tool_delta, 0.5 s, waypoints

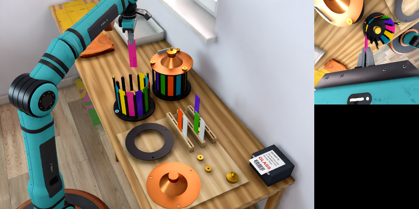R -133 738 1210, 0 100 0, -8 0 -100, 2. Camera 1072, -2 68 73, 100 3 0

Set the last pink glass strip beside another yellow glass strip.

R499500611500500500498
